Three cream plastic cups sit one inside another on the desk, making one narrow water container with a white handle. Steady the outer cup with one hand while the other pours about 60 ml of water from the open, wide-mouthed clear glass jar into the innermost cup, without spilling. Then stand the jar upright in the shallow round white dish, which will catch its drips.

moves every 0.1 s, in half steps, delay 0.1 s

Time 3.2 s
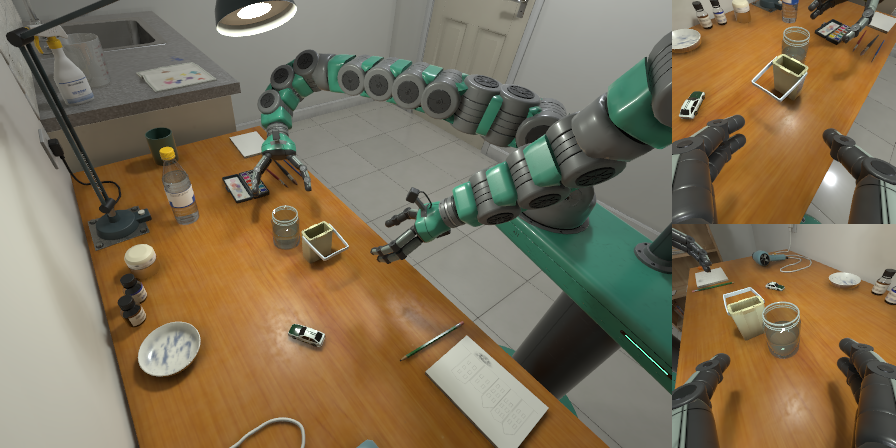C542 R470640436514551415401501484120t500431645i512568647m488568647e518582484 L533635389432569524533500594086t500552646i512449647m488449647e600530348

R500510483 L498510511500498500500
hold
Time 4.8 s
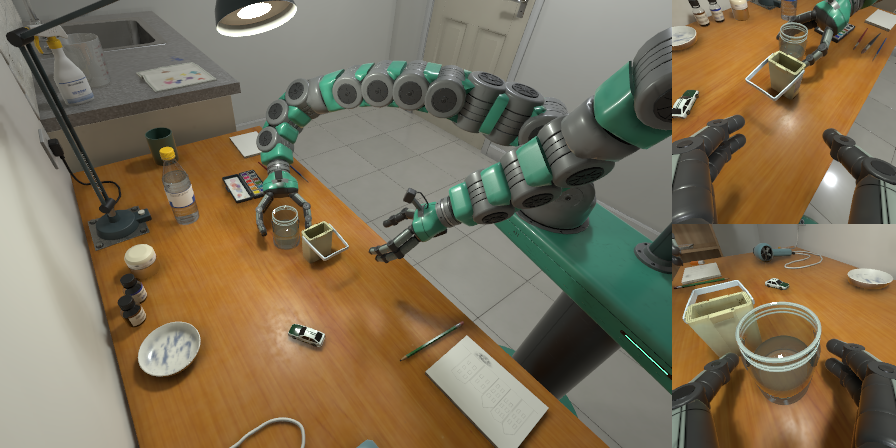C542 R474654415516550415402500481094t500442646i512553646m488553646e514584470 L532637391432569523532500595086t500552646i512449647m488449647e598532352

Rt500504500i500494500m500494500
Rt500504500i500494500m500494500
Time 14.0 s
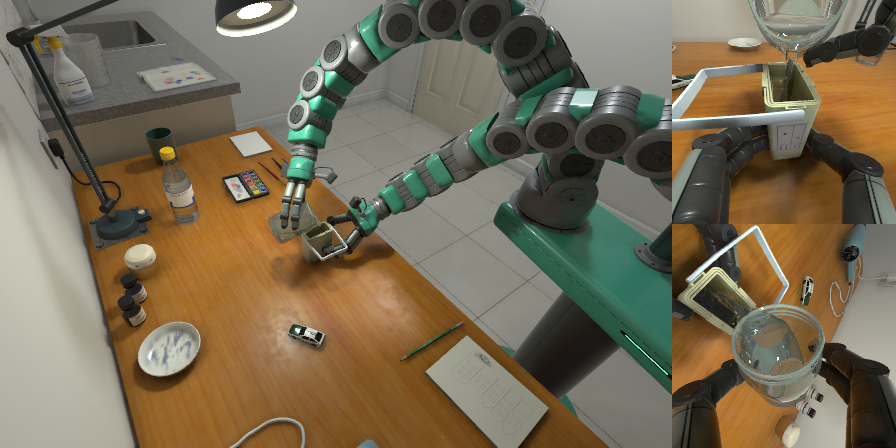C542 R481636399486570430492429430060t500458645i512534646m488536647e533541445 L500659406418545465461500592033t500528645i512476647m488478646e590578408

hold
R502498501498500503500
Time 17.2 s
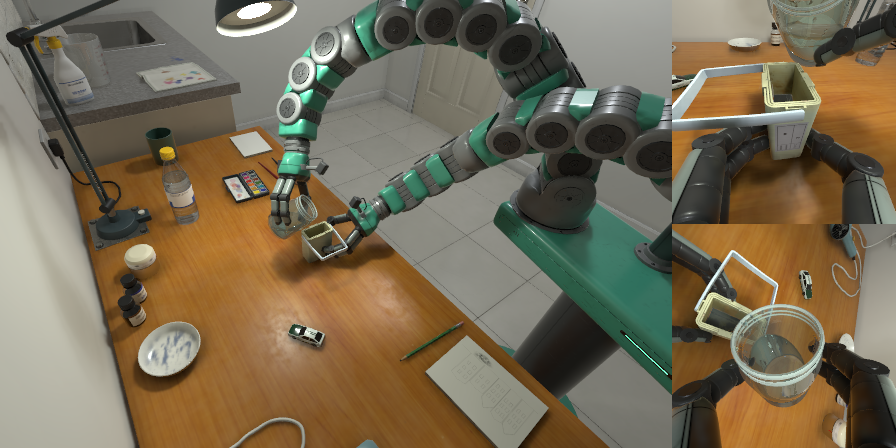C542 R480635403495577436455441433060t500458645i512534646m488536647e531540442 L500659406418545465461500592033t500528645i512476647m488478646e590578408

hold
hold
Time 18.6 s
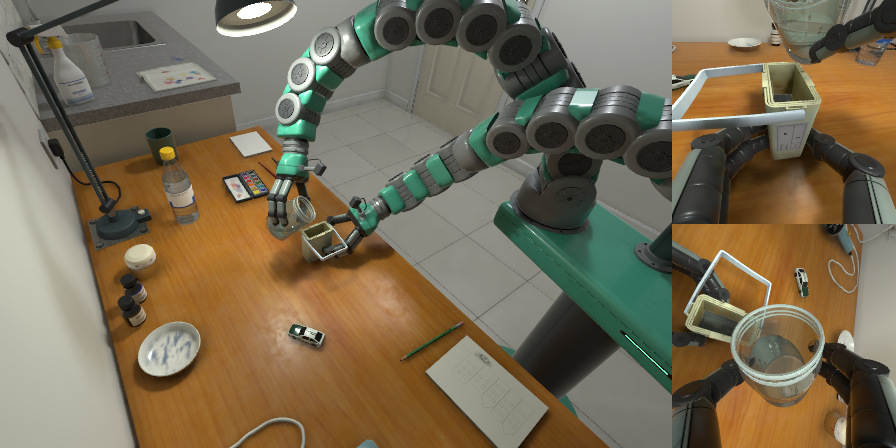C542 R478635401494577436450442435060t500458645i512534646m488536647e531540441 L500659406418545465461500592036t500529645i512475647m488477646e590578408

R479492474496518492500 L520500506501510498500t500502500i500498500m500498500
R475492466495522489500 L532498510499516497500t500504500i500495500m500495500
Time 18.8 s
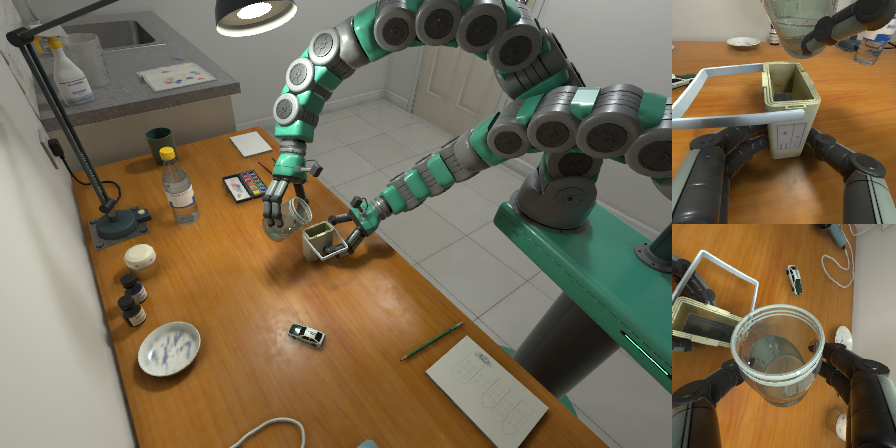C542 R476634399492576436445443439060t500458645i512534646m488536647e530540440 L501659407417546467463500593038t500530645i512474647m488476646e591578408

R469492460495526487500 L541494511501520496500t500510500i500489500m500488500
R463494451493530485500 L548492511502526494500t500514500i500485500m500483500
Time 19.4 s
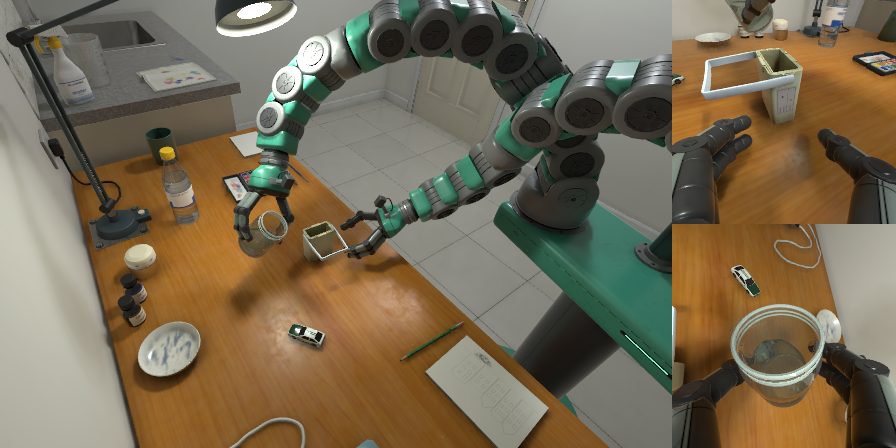C542 R464632383485573434422450463060t500458645i512534646m488536647e526543432 L516657409414550492491501600073t500546645i512456647m488456646e595566398

R447500432489534485500 L543478469499534487500
R445502431489534485500 L542472456497534486500
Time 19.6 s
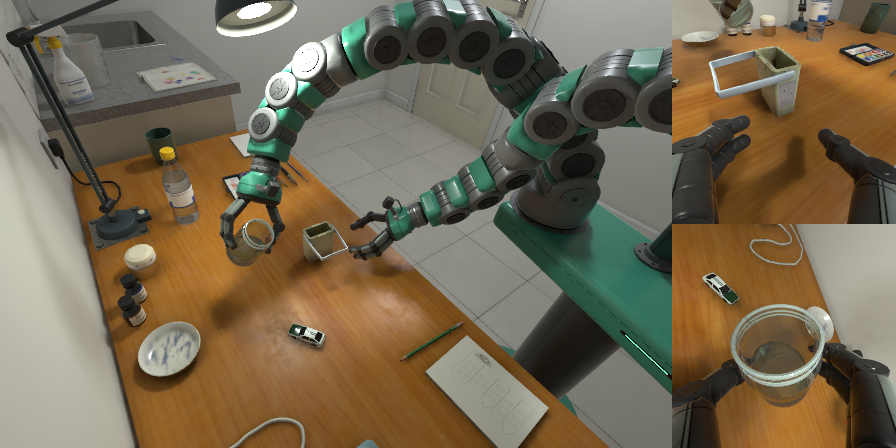C542 R458632377481572433415454475060t500458645i512534646m488536647e524545428 L520655407415553502503502600074t500546645i512455647m488455646e595560391

R445504431487534487500 L542466446499532484500
R443504432487534487500 L538456437499532484500
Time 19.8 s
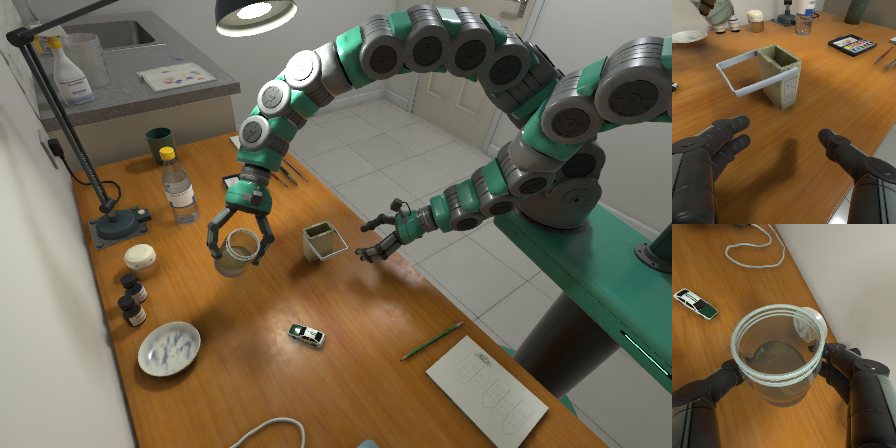C542 R453632370477570433410458487060t500458645i512534646m488536647e522548423 L525652403418556512515502599075t500546645i512455647m488455646e595554382

R447508432487532487500 L539452429497532483500
R447512435487532487500 L537444424495532482500
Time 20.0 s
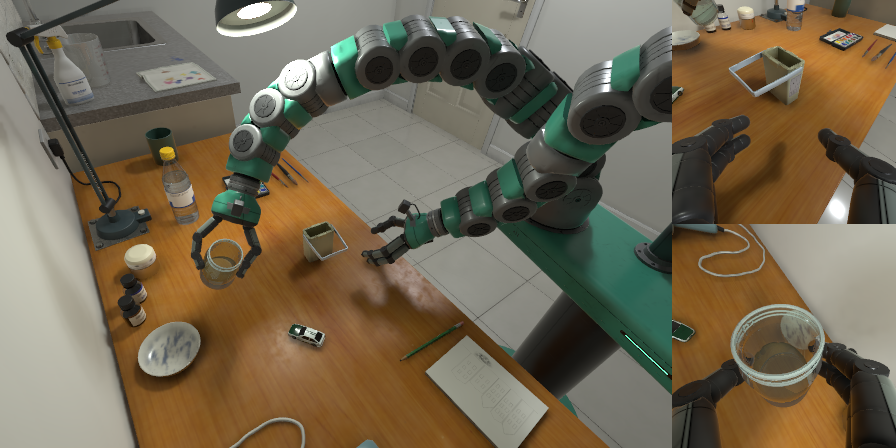C542 R447633362473569432407463499060t500458645i512534646m488536647e520551419 L529647396423560520526501596075t500546645i512455647m488455646e595547369

R448512438485534487500 L533442423495530482500
R451514437483534489500 L526446433496524485500
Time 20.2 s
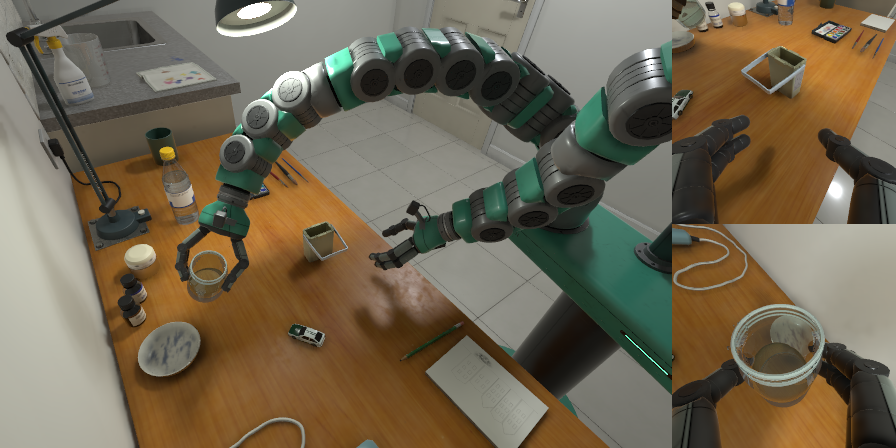C542 R441634356470567433406468511060t500458645i512534646m488536647e517555415 L534642389429565527537501593075t500546645i512455647m488455646e596540355

R456518443483534489500 L522458447496520488500
R459518450483532489500 L515470464498514492500
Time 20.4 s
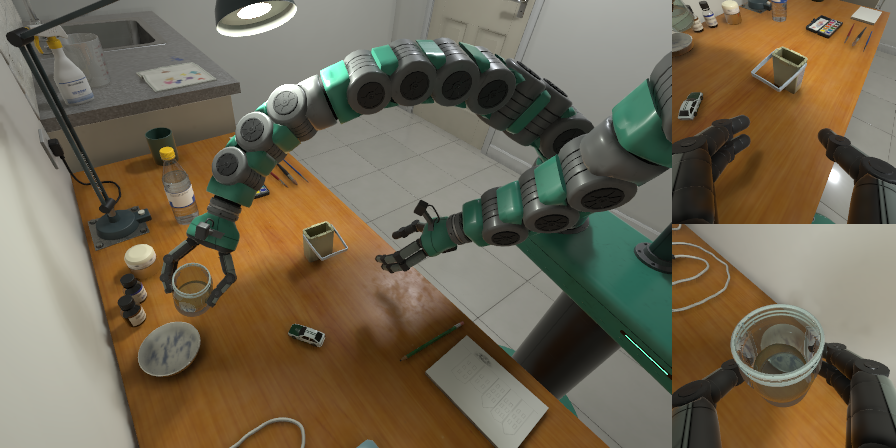C542 R437636349465565433406474523060t500458645i512534646m488536647e515559410 L536637382434568532544501590075t500546645i512455647m488455646e599533342

R462518452482532488500 L510480475499510494500
R465524459482532488500 L505488489
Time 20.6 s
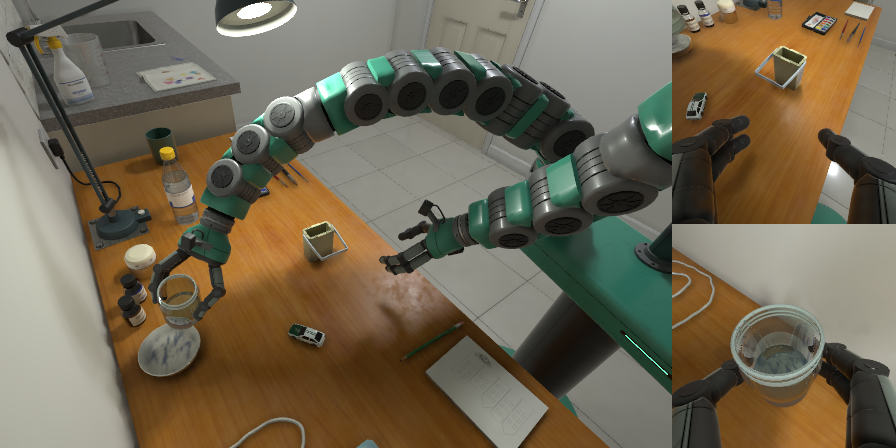C542 R432638344461563433408480535060t500458645i512534646m488536647e514563406 L538634379437569534548500588075t500546645i512455647m488455646e600530334

R470526465482532488500 L501494496499502497500
R479526474485528490500
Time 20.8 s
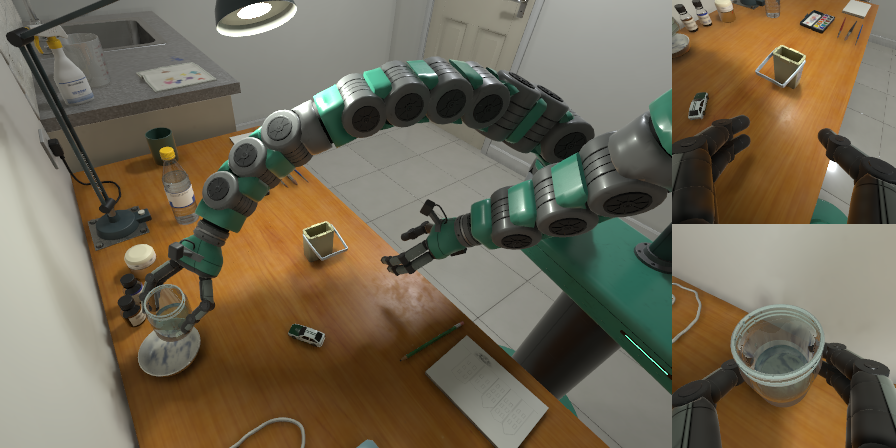C542 R429640340457561433412487546060t500458645i512534646m488536647e513566403 L538633378438570535549500587075t500546645i512455647m488455646e601528331

R485520483486526493500
R490516490487520494500
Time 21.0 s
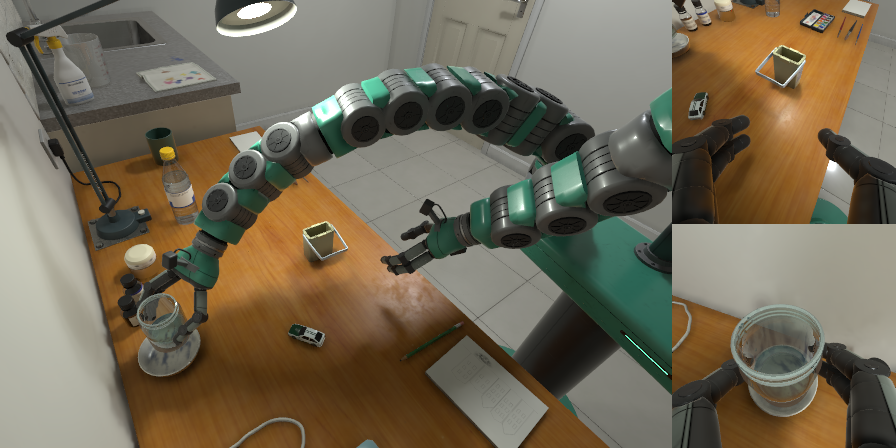C542 R427643337453559434416494554060t500458645i512534646m488536647e512570400 L538633378438571535549500587075t500546645i512455647m488455646e601528331

R495514494491516496500
R497512498495510497500
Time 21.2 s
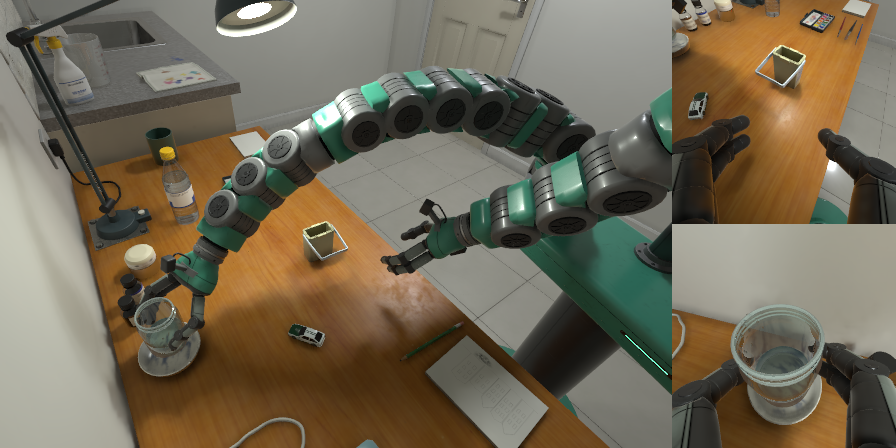C542 R426645336449557435421499561060t500458645i512534646m488536647e513572397 L538633378438571535549500587075t500546645i512455647m488455646e601528331

R498510499498506499500
R500506500
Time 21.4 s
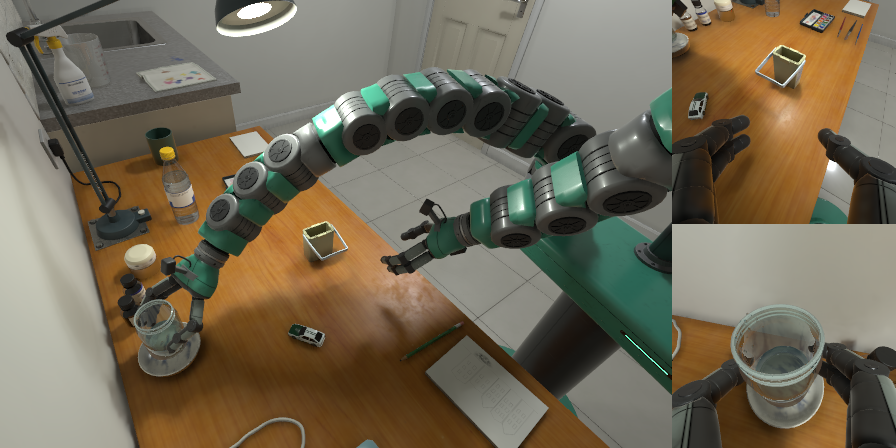C542 R426646336448556436422500562060t500458645i512534646m488536647e513572397 L538633378438571535549500587075t500546645i512455647m488455646e601528331

hold
hold
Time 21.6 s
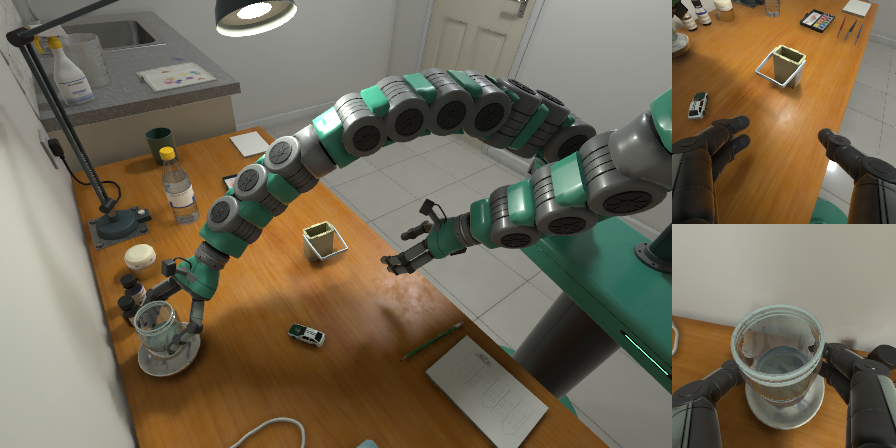C542 R426646336448556436422500563060t500458645i512534646m488536647e513572396 L538633378438571535549500587075t500546645i512455647m488455646e601528331

hold
R499506502
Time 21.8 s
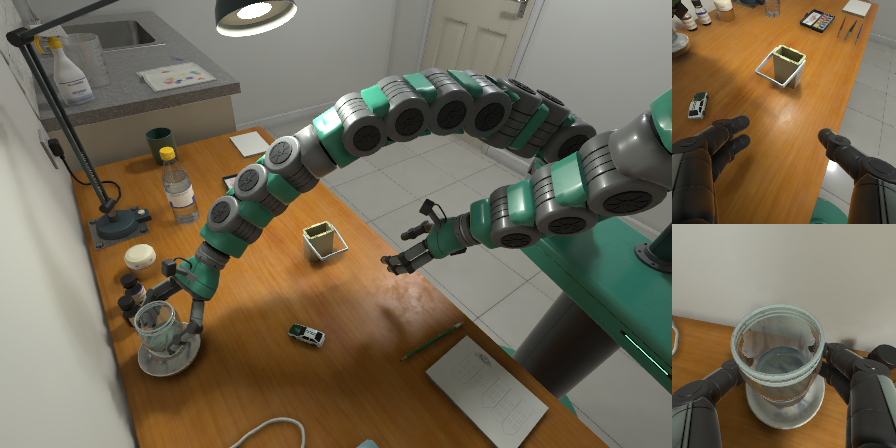C542 R426646336448556436422499563060t500458645i512534646m488536647e513572396 L538633378438571535549500587075t500546645i512455647m488455646e601528331

R499512502
R500520500
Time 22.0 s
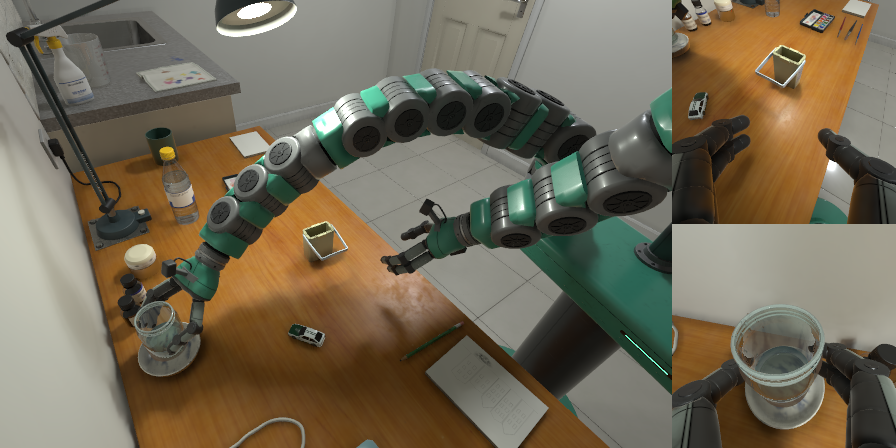C542 R426647336448556436422499563060t500458645i512534646m488536647e513573396 L538633378438571535549500587075t500546645i512455647m488455646e601528331

R500524500
R500524500
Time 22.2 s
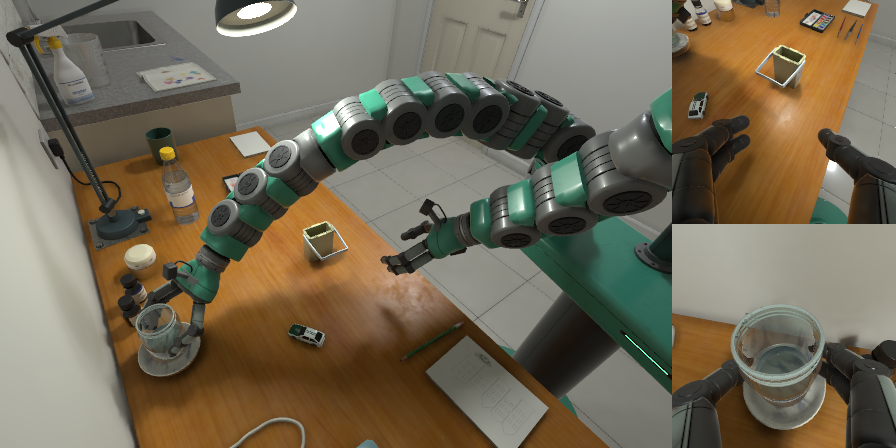C542 R425650336448556436422499563060t500458645i512534646m488536647e512575396 L538633378438571535549500587075t500546645i512455647m488455646e601528331

R500520500
R500514500
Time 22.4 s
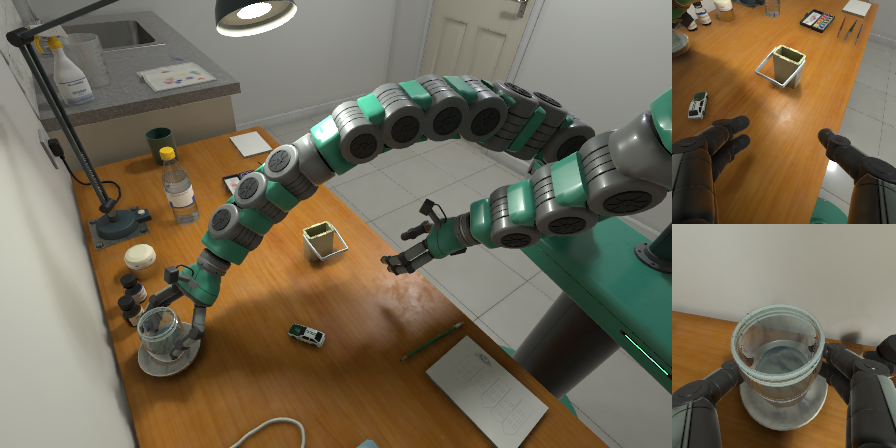C542 R425652336448556436422500563060t500458645i512534646m488536647e512576396 L538633378438571535549500587075t500546645i512455647m488455646e601528331

R500510500
hold
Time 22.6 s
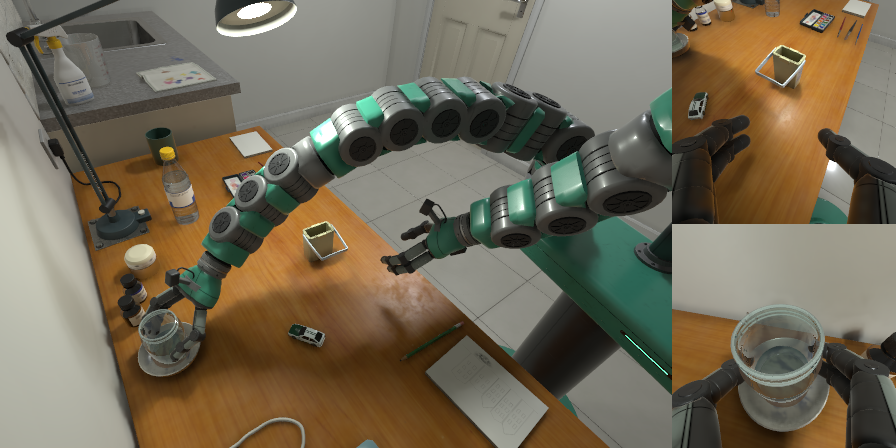C542 R425653336448556436422499563060t500458645i512534646m488536647e512578396 L538633378438571535549500587075t500546645i512455647m488455646e601528331

hold
Rt500524495i500482496m500480496
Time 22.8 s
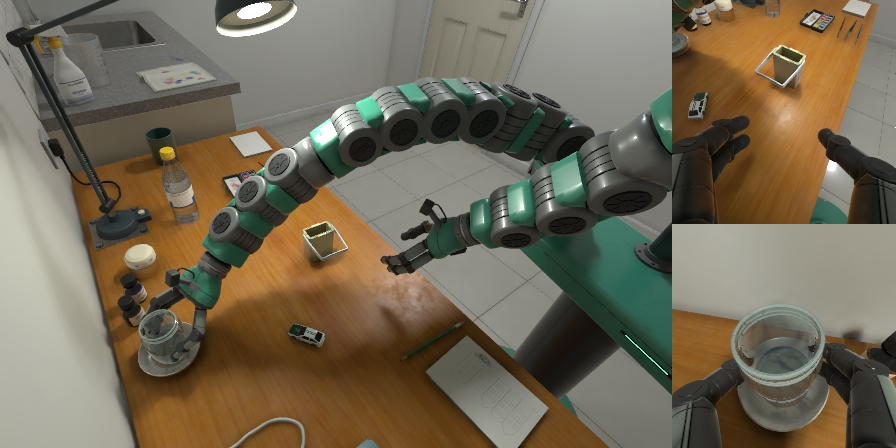C542 R425653336448556436422500563060t500458645i512534646m488536647e511578396 L538633378438571535549500587075t500546645i512455647m488455646e601528331

Rt500508499i500494499m500493499
Rt500499500i500501500m500501500
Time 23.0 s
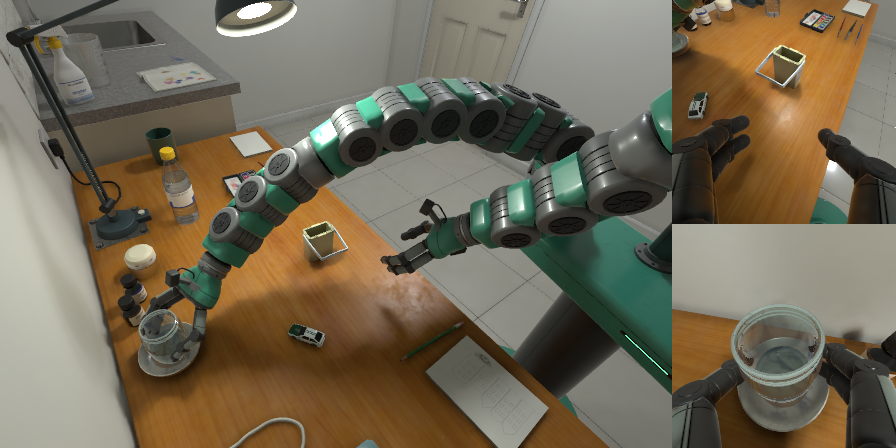C542 R425653336448556436422500563060t500458645i512534646m488536647e511578396 L538633378438571535549500587075t500546645i512455647m488455646e601528331

R500502500t500499500i500501500m500501500
Rt500499500i500501500m500502500
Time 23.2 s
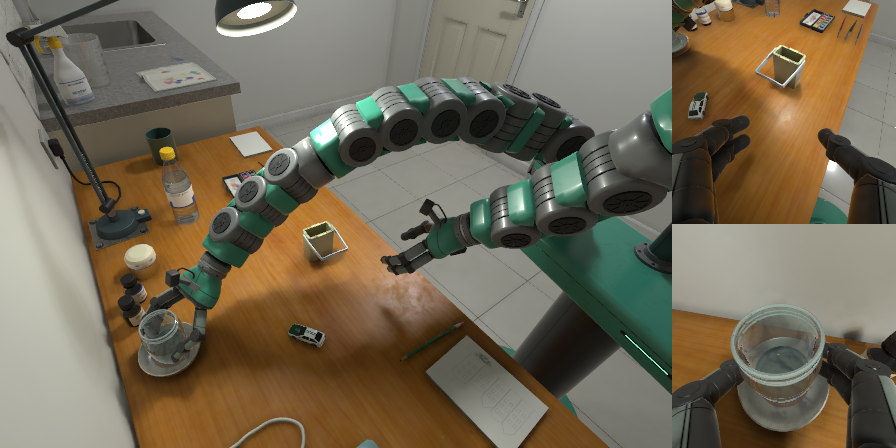C542 R425653336448556436422500563063t500456645i512536646m488538647e511578396 L538633378438571535549500587075t500546645i512455647m488455646e601528331

Rt500498500i500502500m500502500
Rt500495500i500507500m500507500
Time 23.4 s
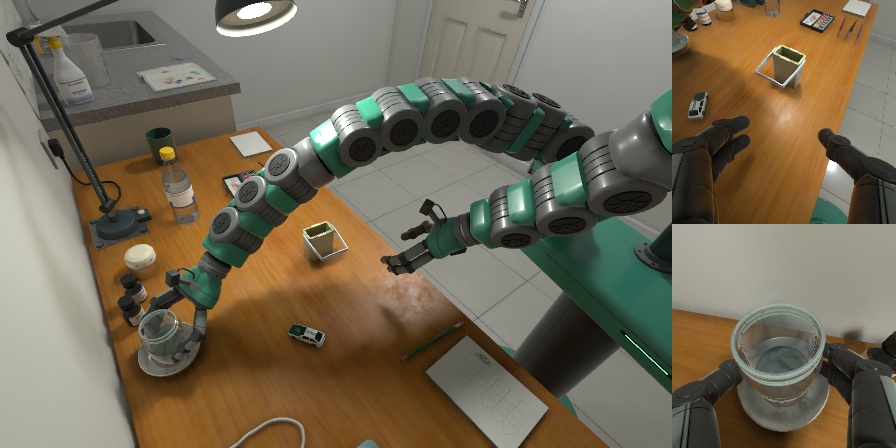C542 R425653336448556436422500563066t500455645i512537646m488539647e511578396 L538633378438571535549500587075t500546645i512455647m488455646e601528331

Rt500489500i500516500m500512500
Rt500486500i500518500m500516500
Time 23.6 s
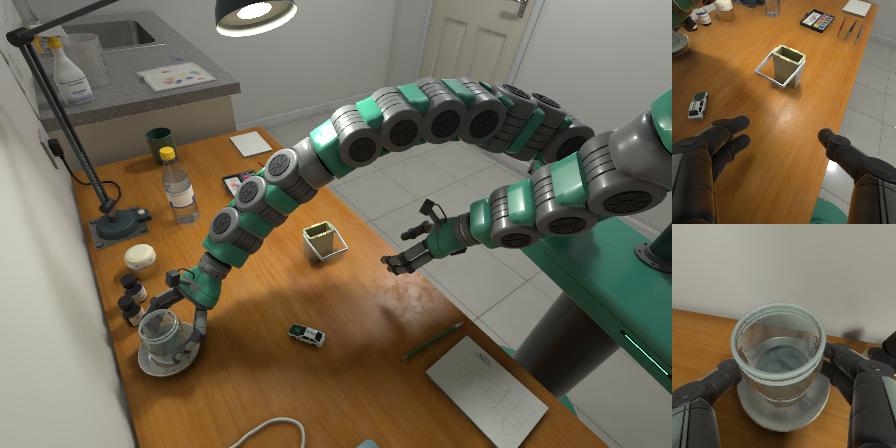C542 R425653336448556436422500563072t500452645i512541646m488543647e511578396 L538633378438571535549500587075t500546645i512455647m488455646e601528331

Rt500489500i500515500m500513500
Rt500495500i500508500
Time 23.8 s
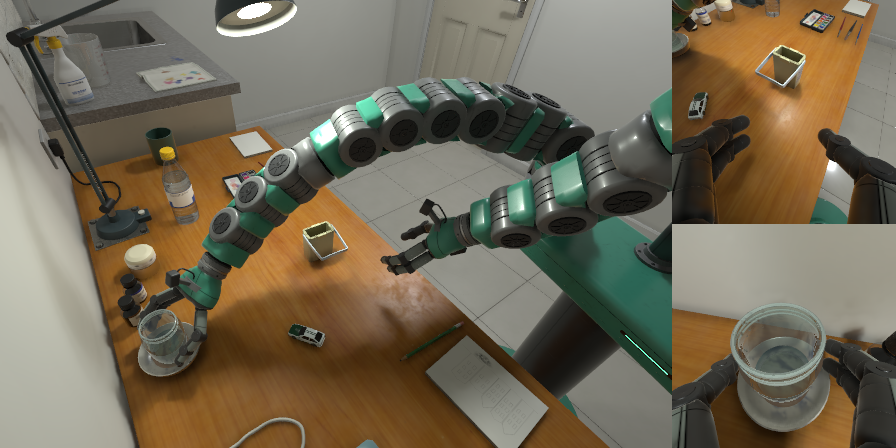C542 R425653336448556436422499563092t500443645i512553647m488553647e511578396 L538633378438571535549500587075t500546645i512455647m488455646e601528331

Rt500499500
hold
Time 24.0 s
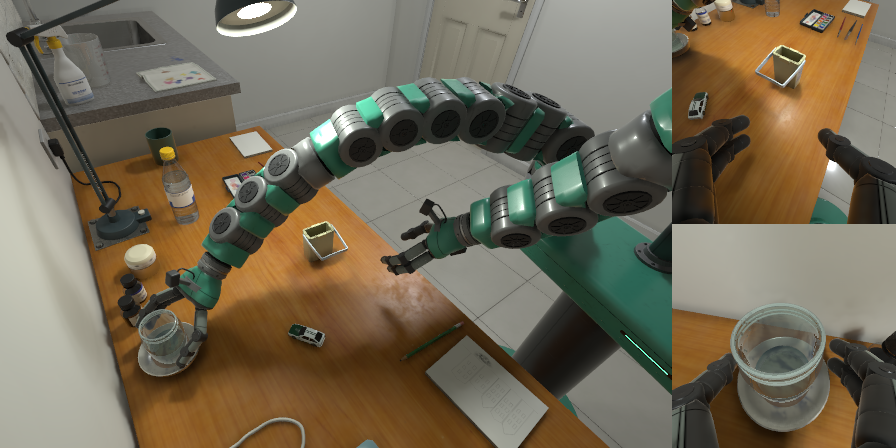C542 R425653336448556436422499563099t500441645i512558647m488557647e511578396 L538633378438571535549500587075t500546645i512455647m488455646e601528331

hold
hold
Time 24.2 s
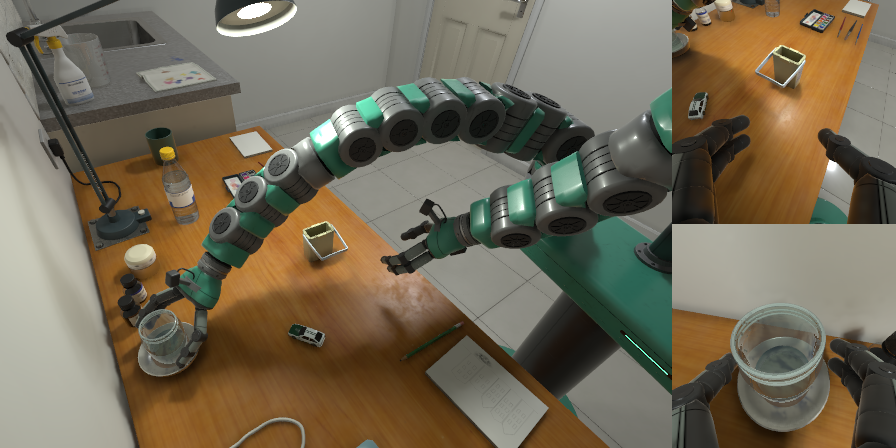C542 R425653336448556436422499563099t500441645i512558647m488557647e511578396 L538633378438571535549500587075t500546645i512455647m488455646e601528331

hold
hold
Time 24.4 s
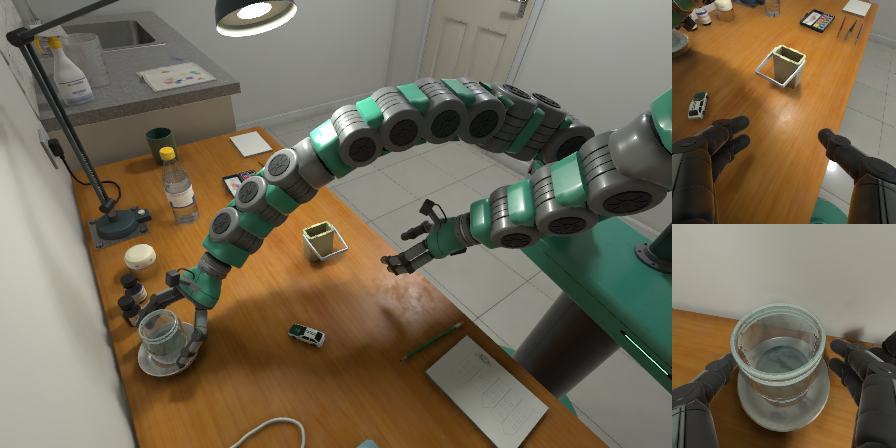C542 R425653336448556436422499563099t500441645i512558647m488557647e511578396 L538633378438571535549500587075t500546645i512455647m488455646e601528331

hold
R502500501
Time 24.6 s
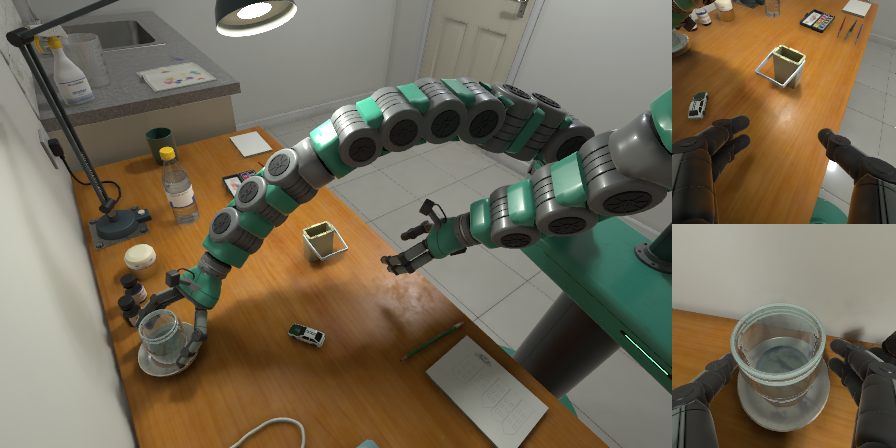C542 R425653336448556436422499563099t500441645i512558647m488557647e511578396 L538633378438571535549500587075t500546645i512455647m488455646e601528331

R508496510
R515488520
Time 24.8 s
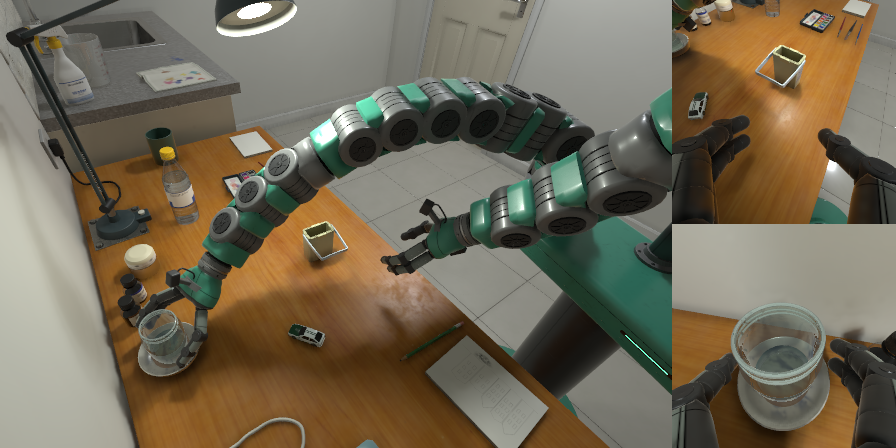C542 R426653336448556436422499563099t500441645i512558647m488557647e511578396 L538633378438571535549500587075t500546645i512455647m488455646e601528331

R526480532
R535472541
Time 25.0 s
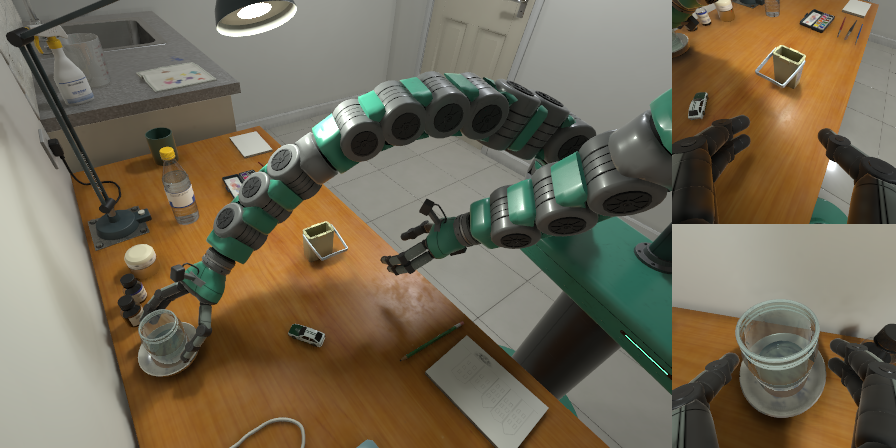C542 R428652339447556436423500563100t500441645i512558647m488557647e512576398 L538633378438571535549500587075t500546645i512455647m488455646e601528331

R544458552
R550452561e536430539
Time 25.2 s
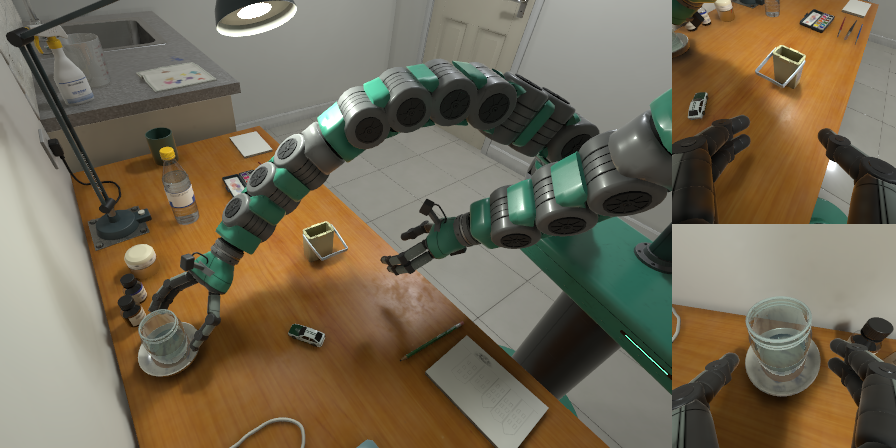C542 R432649344447556436423499563100t500441645i512558647m488557647e514571400 L538633378438571535549500587075t500546645i512455647m488455646e601528331

R553444565e541424540
R559440567e546420539
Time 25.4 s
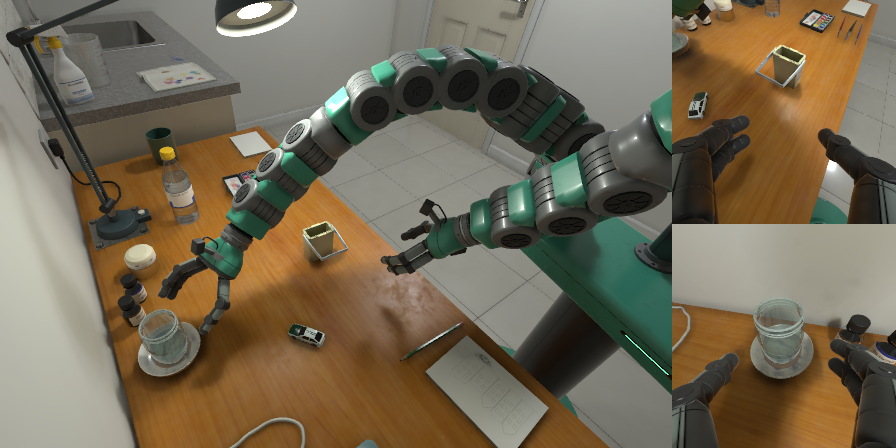C542 R435644348447556436423499563100t500441645i512558647m488558647e517565404 L538633378438571535549500587075t500546645i512455647m488455646e601528331

R561438563e546418529 L500500500
R543446544e530430501
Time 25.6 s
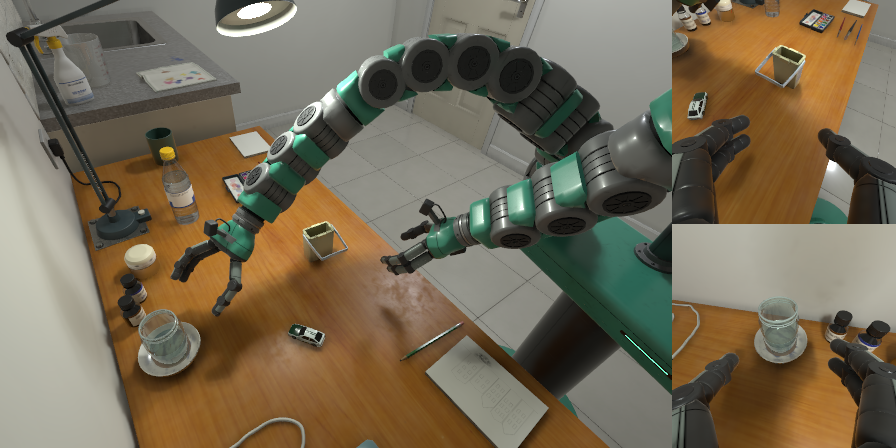C542 R442638356446556437423499564100t500441645i512558647m488558647e522559412 L538633378438571535549500587075t500546645i512455647m488455646e601528331

R519464530e515450479
R521482526 L500500500
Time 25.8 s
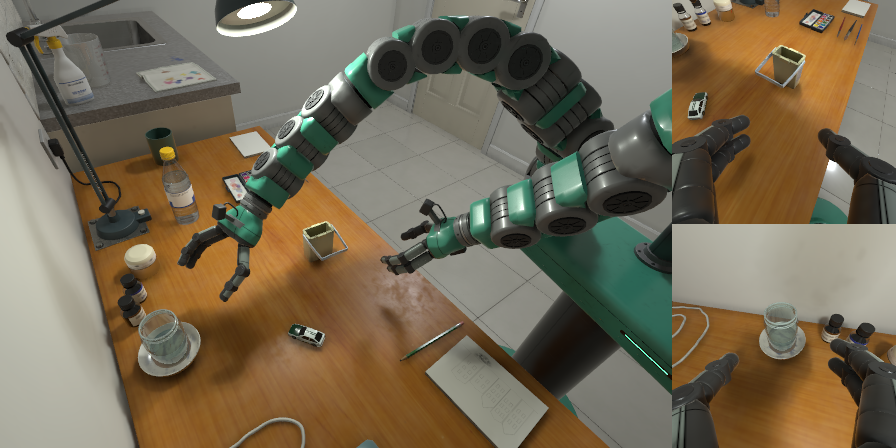C542 R443633358447556437423499564100t500441645i512558647m488558647e525552415 L538633378438571535549500587075t500546645i512455647m488455646e601528331

R519494530
hold
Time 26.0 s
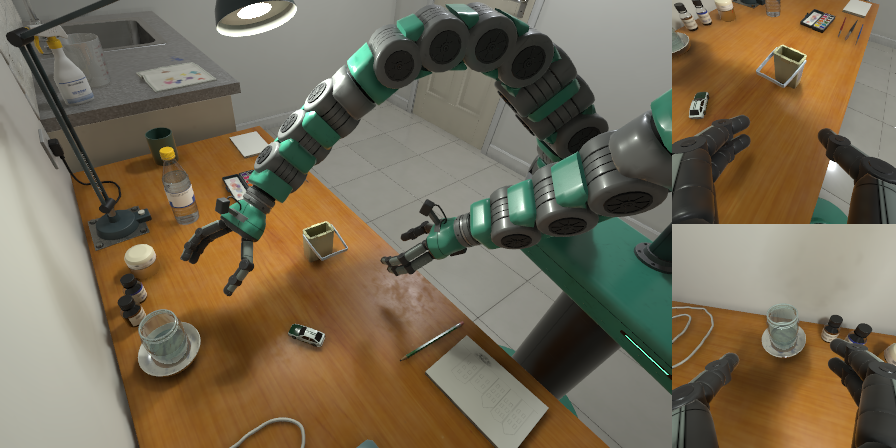C542 R446631361447556437423499564100t500441645i512558647m488558647e527548413 L538633378438571535549500587075t500546645i512455647m488455646e601528331

R500498500 L500500500
hold
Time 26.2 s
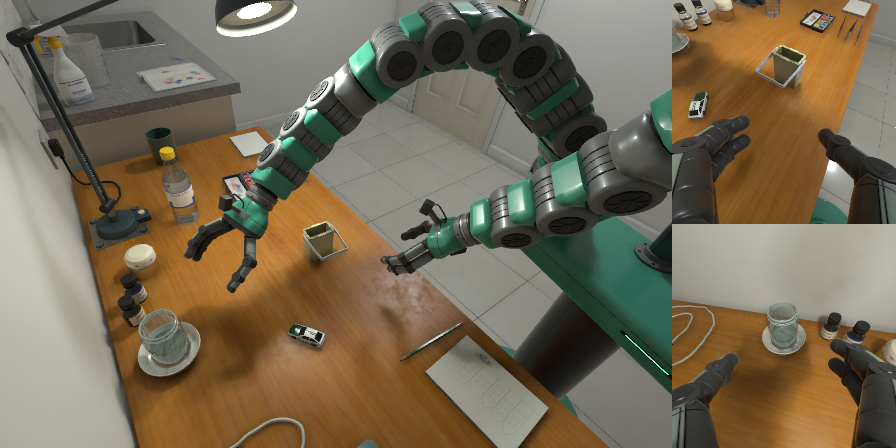C542 R446631361447556436423499563100t500441645i512558647m488558647e527547413 L538633378438571535549500587075t500546645i512455647m488455646e601528331

hold
R499500502
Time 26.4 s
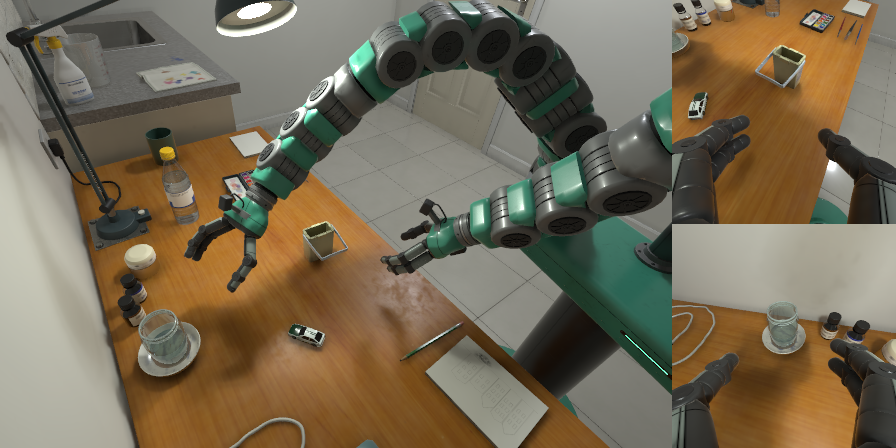C542 R446631361448556436423500563100t500441645i512558647m488558647e527547413 L538633378438571535549500587075t500546645i512455647m488455646e601528331

hold
hold
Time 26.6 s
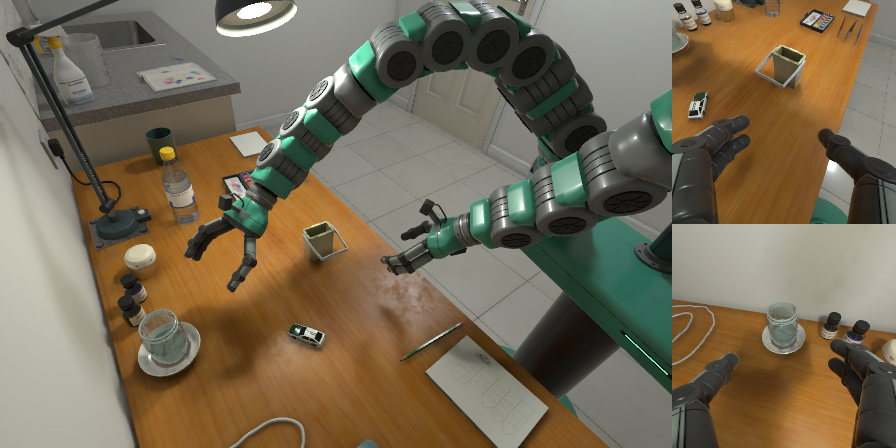C542 R446631362448556436422500563100t500441645i512558647m488558647e527547413 L538633378438571535549500587075t500546645i512455647m488455646e601528331

hold
hold
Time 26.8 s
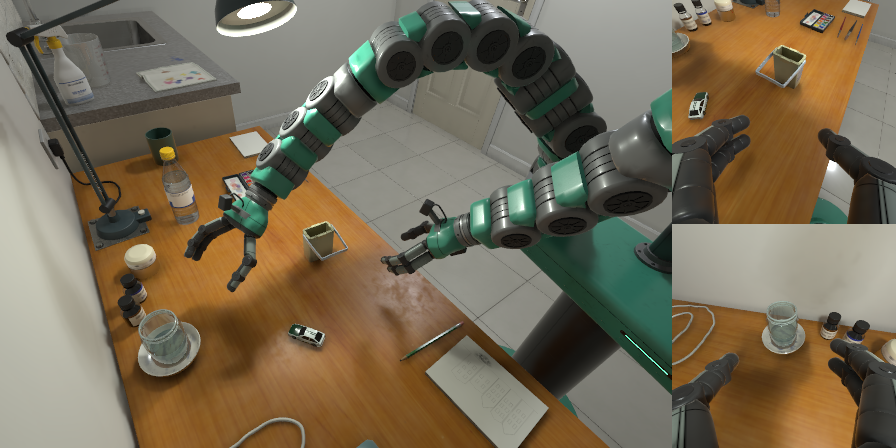C542 R446631362448556436422500563100t500441645i512558647m488558647e527548413 L538633378438571535549500587075t500546645i512455647m488455646e601528331

hold
hold
